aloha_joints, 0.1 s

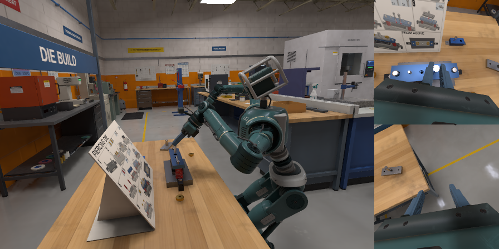R joints -1 119 25 122 -75 59 34, 441 -296 186, 63 11 -77, 18 -98 1, 62. L joints 92 80 -60 130 -107 91 57, 433 343 151, 69 12 -72, 18 -98 0, 16. Torso joints 266. Base. Camera 130 1196 445, 27 -94 -23, -96 -27 -4
[1.612, 1.394, -1.054, 2.277, -1.867, 1.592, 0.995, 0.14, -0.015, 2.072, 0.444, 2.123, -1.302, 1.038, 0.598, 0.56, 0.266, 0.000, 0.000, 0.000]

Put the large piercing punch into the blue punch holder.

[1.587, 1.414, -1.064, 2.293, -1.881, 1.557, 1.001, 0.00, -0.015, 2.072, 0.444, 2.123, -1.302, 1.038, 0.598, 0.56, 0.266, 0.000, 0.000, 0.000]
